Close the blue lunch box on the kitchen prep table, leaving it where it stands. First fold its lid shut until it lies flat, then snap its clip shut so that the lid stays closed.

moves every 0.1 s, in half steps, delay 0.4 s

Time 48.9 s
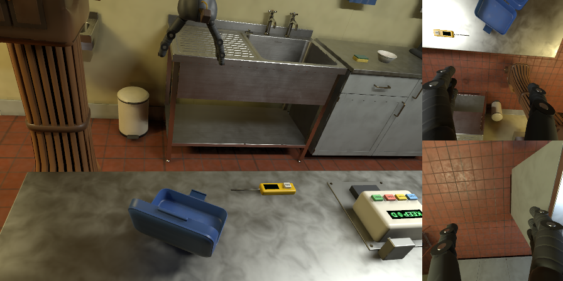C537 R324620337500600500599500516126t500425645i523574647m500574647r477574647e311591417 L498570434500600500401500484126t500576645i523426647m500426647r477426647e500513520

hold
L500502498498492502500
L501506492497480505500
L503512483493468507500
L504516479492456512500
R500498502 L506520477492448514500
L506520477492446514500
L505518475492448514500
L505518475493448516500
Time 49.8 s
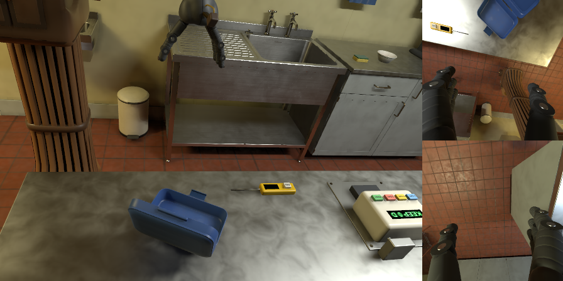C537 R324620337500600500599500516126t500425645i523574647m500574647r477574647e311591417 L498572431496600496406495467126t500576645i523426647m500426647r477426647e501515519

L505518475493448516500
L505518473493448516500
L507518472495448517500
L507518474495448517500
L506514479496456513500
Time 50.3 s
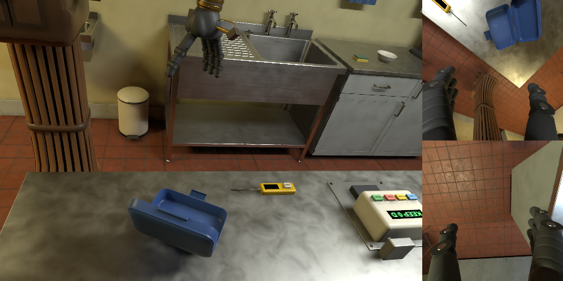C537 R324620337500600500599500516126t500425645i523574647m500574647r477574647e311591417 L499578424486598485435480426126t500576645i523426647m500426647r477426647e503521518

L503508485496470511500
L501504492497484507500
hold
hold
hold
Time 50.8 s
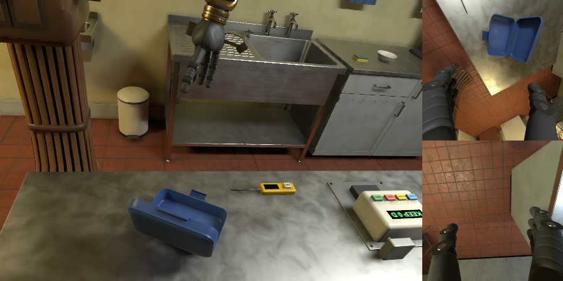C537 R324620337500600500599500516126t500425645i523574647m500574647r477574647e311591417 L501582417482595474477470407126t500576645i523426647m500426647r477426647e504527518

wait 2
L502500502500498500500
L504502499500494502500
L504504497499488506500
L505508495498484509500
L506512491496480511500e507574497
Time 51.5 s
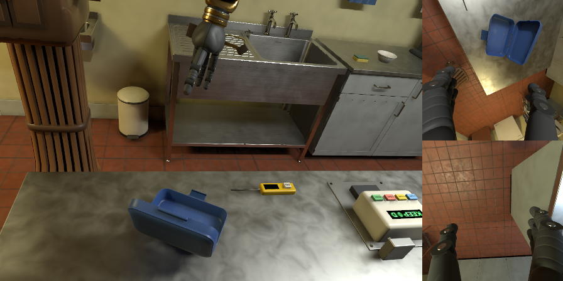C537 R324620337500600500599500516126t500425645i523574647m500574647r477574647e311591417 L501583416481594472482469407126t500576645i523426647m500426647r477426647e504529518

L506514487496478513500e502576491
L501516484499478514500e501574492
L497514482498480513500e497566486
L493512483498484511500
R498500500 L494508487499488508500
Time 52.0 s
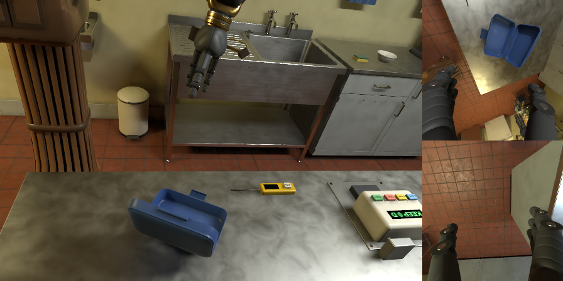C537 R324620337500600500599500516126t500425645i523574647m500574647r477574647e311591417 L502584415479592468495466406126t500576645i523426647m500426647r477426647e506539518

L497504493501492506500
L498502498500496502500
hold
hold
L500498500
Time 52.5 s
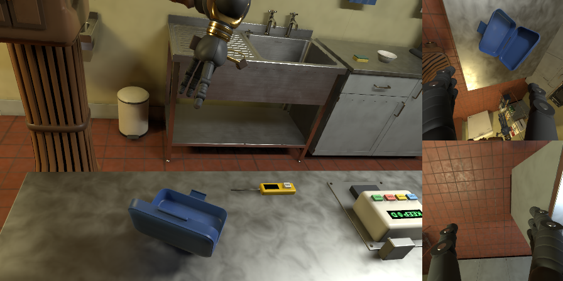C537 R324620337500600500599500516126t500425645i523574647m500574647r477574647e311591417 L502588410474589463515466407126t500576645i523426647m500426647r477426647e505556515

hold
L499502496500496502500
L500508490501484508500
L503512481503470514500t500498501i500501501m500501501r500501501
L503518471505456517500t500494502i500503501m500503501r500503501
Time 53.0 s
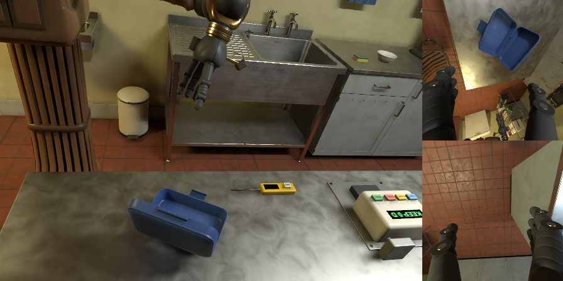C537 R324620337500600500599500516126t500425645i523574647m500574647r477574647e311591417 L502588410474589463517466407126t500576645i523426647m500426647r477426647e505557514

L499522464506448521500t500499500i500501500m500501500r500501500
L497524460506446523500t500495502i500503501m500503501r500503501
L496522458506448523500t500501499i500499499m500499499r500499499
L496520456506448523500t500495502i500502501m500502501r500502501
L496520456507446525500t500501499i500499499m500499499r500499499
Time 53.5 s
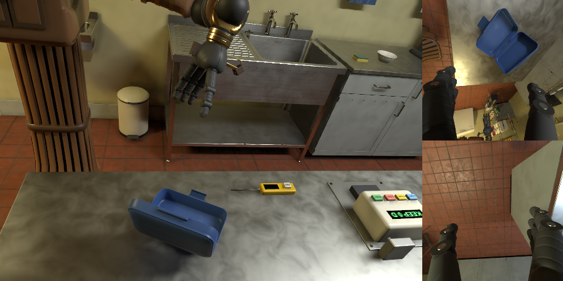C537 R324620337500600500599500516126t500425645i523574647m500574647r477574647e311591417 L502591406474588459539471413126t500574646i523427647m500427647r477427647e503565510

L494518456507446525500t500494502i500503501m500503501r500503501
L494518456509446525500t500501498i500500499m500500499r500500499
L496518454508448523500t500496501i500502501m500502501r500502501
L497516454508448523500t500503498i500499499m500499499r500499499
L496516454508446523500t500499500i500501500m500501500r500501500
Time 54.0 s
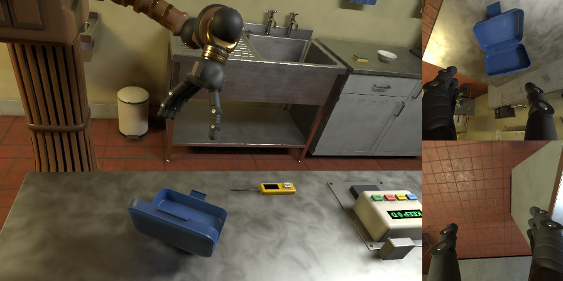C537 R324620337500600500599500516126t500425645i523574647m500574647r477574647e311591417 L501597394477585452581490442124t500571647i523429647m500429647r477429647e497580499

L496516456508446523500t500493502i500504501m500504501r500504501
L498516458506446523500t500500499i500503499m500503499r500503499
L498516458506446523500t500496500i500502500m500502500r500502500
L498516458508446523500t500504498i500499499m500499499r500499499
L498516458508446523500t500501500i500501500m500500499r500500499
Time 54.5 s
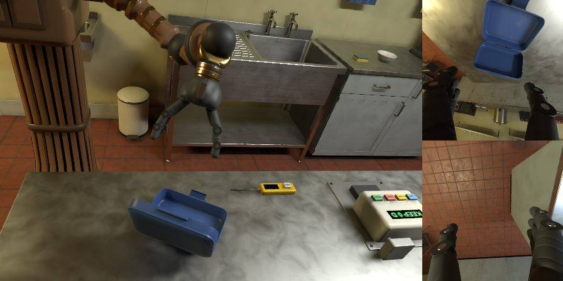C537 R324620337500600500599500516126t500425645i523574647m500574647r477574647e311591417 L500602381482584449598514489122t500570646i523430647m500430647r477430647e489590485

L496518458508446521500t500496501i500503501m500503501r500503501
L495518460508446519500t500500499i500499500m500499500r500499500
L495516462510446519500t500494501i500502501m500503501r500503501
L493516463508444519500t500501498i500499499m500499499r500499499
L489516461508444519500t500497500i500502500m500502500r500502500
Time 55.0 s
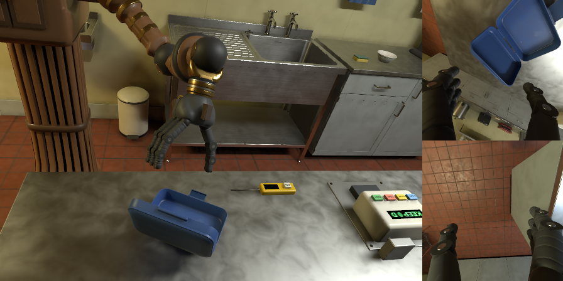C537 R324620337500600500599500516126t500425645i523574647m500574647r477574647e311591417 L500607369489585448585535539117t500568646i523433647m500433647r477433647e480594472

L488514466507450515500t500502499i500499499m500500499r500500499
L492508477506464509500t500499500i500499500m500501500r500501500
L494504487503478506500t500493501i500503501m500504501r500504501
Lt500501500i500499500m500500499r500500499
Lt500497500i500502500m500502500r500502500
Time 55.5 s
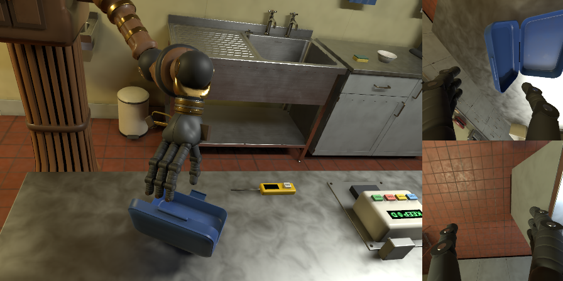C537 R324620337500600500599500516126t500425645i523574647m500574647r477574647e311591417 L498612358499588452547543577112t500564646i523434647m500434647r477434647e470594460

Lt500504499i500499499m500499499r500499499
Li500501499
L500510500
L502536500500498500500
L502560500t500499500m500501500r500501500
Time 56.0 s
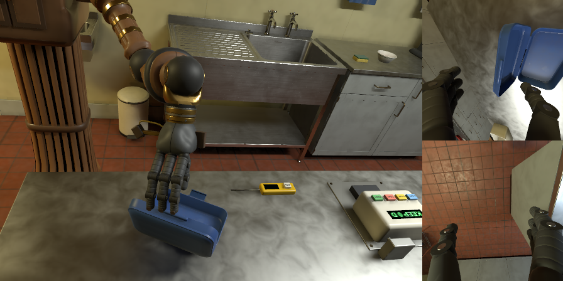C537 R324620337500600500599500516126t500425645i523574647m500574647r477574647e311591417 L497613355503589455529542586108t500563646i523435647m500437647r477437647e466593455

L500576498t500495501i500502501m500503501r500503501
L499576496t500498500i500501500m500501500r500501500
L497568496t500495501i500504501m500504501r500504501
L498554502t500501499i500501500m500501500r500501500
L502538510t500498499i500504500m500504500r500504500
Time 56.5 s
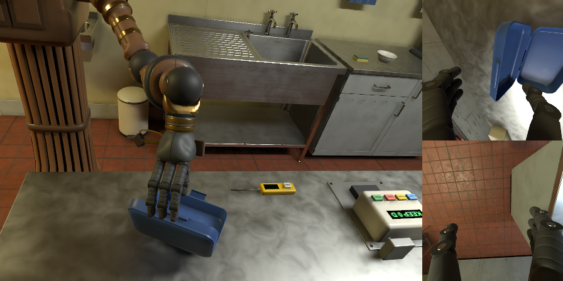C537 R324620337500600500599500516126t500425645i523574647m500574647r477574647e311591417 L497621355503589455528542586111t500565645i523436647m500436646r477436646e465595456

L508522519m500504499r500504499
L509504529t500497500i500503500m500504500r500504500
L511490537498500500500t500497500i500504500m500504500r500504500
L514482542494500501500t500497500
L517482548491500504500t500497500i500504500m500504500r500501500
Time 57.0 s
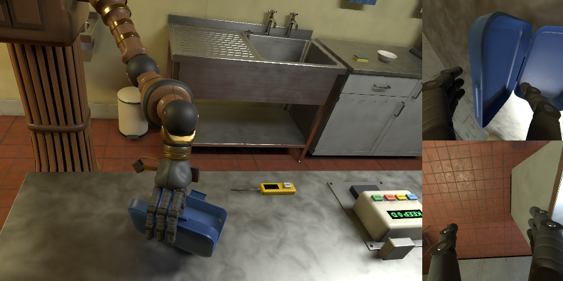C537 R324620337500600500599500516126t500425645i523574647m500574647r477574647e311591417 L497638355503589455528542586104t500561645i523439647m500440647r477440647e463600459

L518486556489500504500t500497500i500504500r500499500
L520490561487500505500t500497500i500504500m500504500r500499500
L520498563487500505500t500497500i500504500
L519508558489502506500t500499500i500500499m500501500r500502500
L517522546495504507500i500499500m500499500
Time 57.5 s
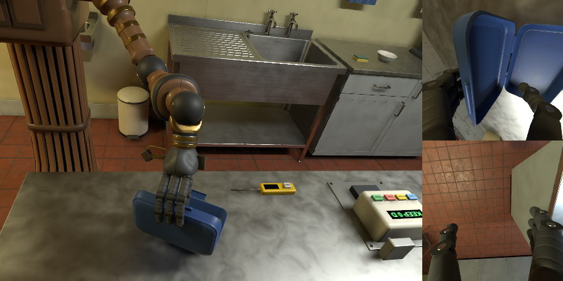C537 R324620337500600500599500516126t500425645i523574647m500574647r477574647e311591417 L501636365503587452528546584094t500558645i523444647m500445647r477444647e469604471

L513534536497504507500t500502500i500496500m500496500r500501500
L511544528497504507500
L511546528499504508500t500503500i500497500m500496500r500498500
L512538530499506508500i500498500m500497500
L513526536498506509500
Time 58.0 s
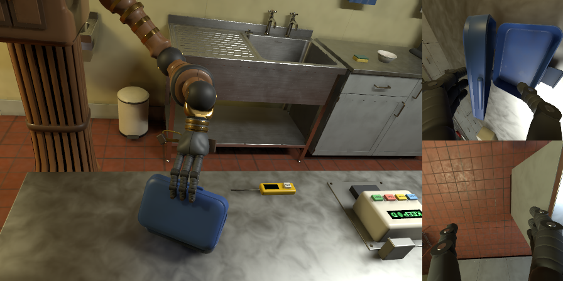C537 R324620337500600500599500516126t500425645i523574647m500574647r477574647e311591417 L506637380498582443526555579089t500555645i523448647m500448647r477445647e481603493

L516514544498506509500
L517508546498506511500
L516506544498506511500
L512504534498506509500
L506502519
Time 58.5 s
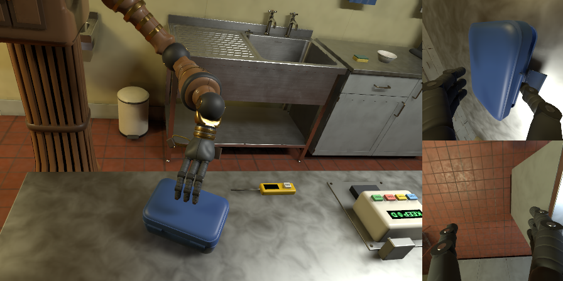C537 R324620337500600500599500516126t500425645i523574647m500574647r477574647e311591417 L509647388490581442526558577097t500558645i523444647m500443647r477444647e485601502

L501500506
hold
hold
hold
L503520504498502502500
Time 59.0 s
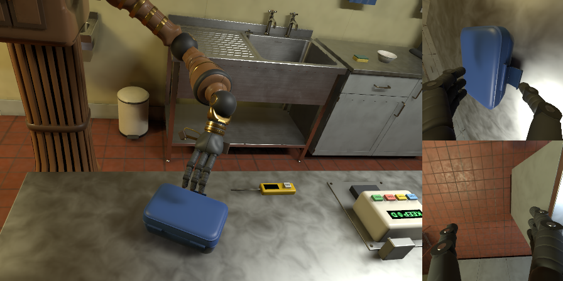C537 R324620337500600500599500516126t500425645i523574647m500574647r477574647e311591417 L512649398481579441525562575097t500559645i523444647m500443647r477443647e490595511

L505540505499504506500
L502544502
L499538494499502504500
L494524481
L489508474500500500500
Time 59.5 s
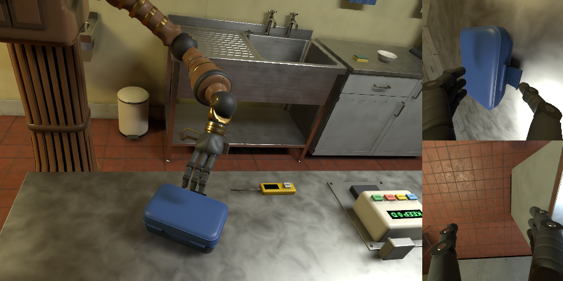C537 R324620337500600500599500516126t500425645i523574647m500574647r477574647e311591417 L512650398480578441525562574097t500559645i523444647m500443647r477443647e489596510

L492492481
L497480494
L500472498
L500470498
L500472498
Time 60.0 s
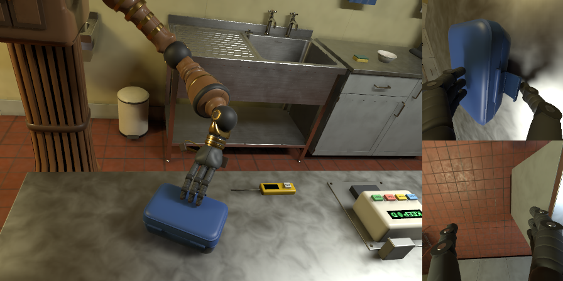C537 R324620337500600500599500516126t500425645i523574647m500574647r477574647e311591417 L512659395476577441524563573097t500559645i523444647m500443647r477443647e484602504

L497474496
L499478496
L499480496
L497492494
L497504493t500499500
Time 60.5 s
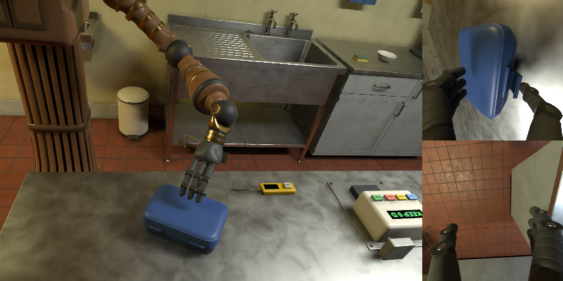C537 R324620337500600500599500516126t500425645i523574647m500574647r477574647e311591417 L511652393477577441524563574098t500559645i523444647m500443647r477443647e486600504

L496510489
L495510487
L496508491
hold
hold
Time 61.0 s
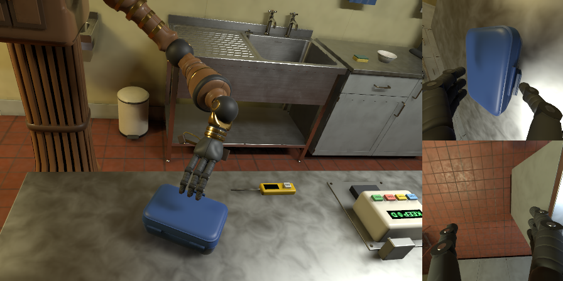C537 R324620337500600500599500516126t500425645i523574647m500574647r477574647e311591417 L511649392477577441524563574098t500559645i523444647m500443647r477443647e486599503

Lt500501500
hold
hold
L501486506500502500500t500503500i500497500m500497500r500497500
L503470514t500504500i500495500m500496500r500495500
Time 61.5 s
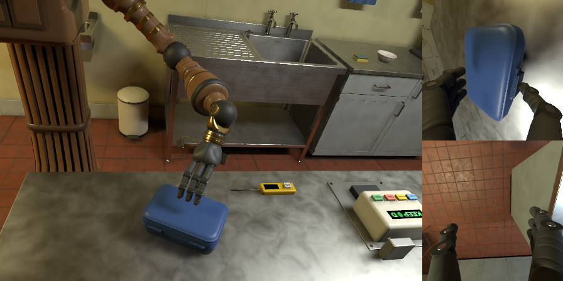C537 R324620337500600500599500516126t500425645i523574647m500574647r477574647e311591417 L510651390477577441524563574097t500558645i523444647m500443647r477443647e485601501

L506454523500502500500t500505500i500495500m500495500r500495500
L507442527
L509426529t500504500i500496500m500496500r500496500
L507414525r500497500
L506412519t500505500i500495500m500495500r500495500
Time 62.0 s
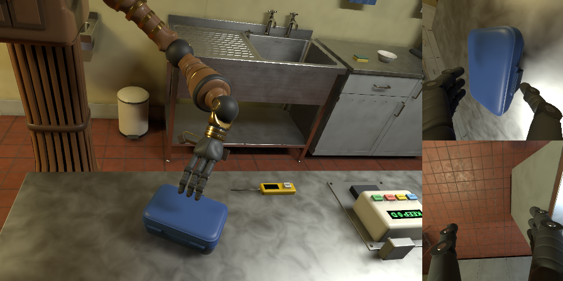C537 R324620337500600500599500516126t500425645i523574647m500574647r477574647e311591417 L510647392476578441525563573103t500561645i523440647m500440647r477440647e487599503

L505416515t500503500m500497500r500497500
L504434511t500505500i500495500m500495500r500495500
L501456506
L500480502
hold
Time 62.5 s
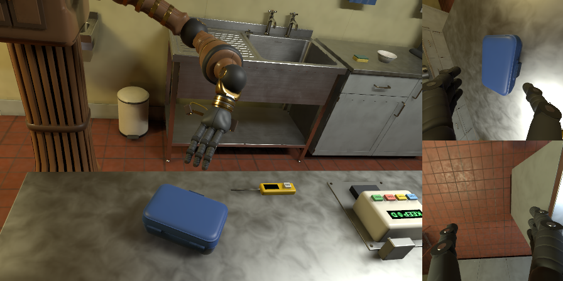C537 R324620337500600500599500516126t500425645i523574647m500574647r477574647e311591417 L513628398476578441525563573113t500566645i523435647m500435647r477435647e497583513

L500500500
hold
hold
hold
hold
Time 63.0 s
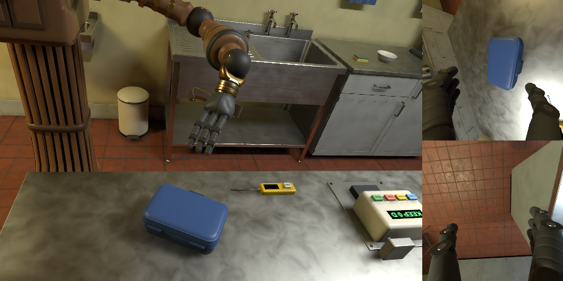C537 R324620337500600500599500516126t500425645i523574647m500574647r477574647e311591417 L513618399476577442525563573123t500571645i523430647m500430647r477430647e501574515

hold
hold
hold
hold
hold
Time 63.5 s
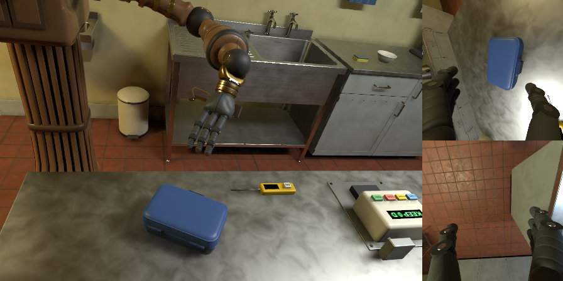C537 R324620337500600500599500516126t500425645i523574647m500574647r477574647e311591417 L513618399476577442525563573123t500571645i523430647m500430647r477430647e501574515

hold
hold
hold
hold
hold
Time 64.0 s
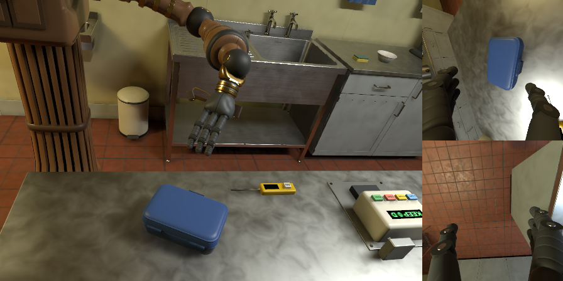C537 R324620337500600500599500516126t500425645i523574647m500574647r477574647e311591417 L513618399476577442525563573123t500571645i523430647m500430647r477430647e501574515

done
